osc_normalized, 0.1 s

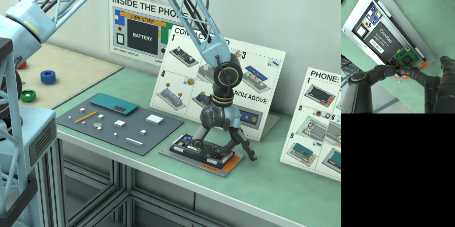R 503 -467 31, -3 5 -100, 45 -89 -5, 5, tips 0 -16 158, 30 111 167, 0 12 160, -30 111 168. Camera -920 -647 975, 85 19 -49, 24 -97 3

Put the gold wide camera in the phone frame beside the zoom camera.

[0.000, 0.000, 0.000, 0.000, 0.000, 0.000, 0.95, 0.000, -0.007, 0.004, 0.000, 0.000, 0.000, 0.000, 0.012, 0.004, 0.000, 0.000, 0.000]
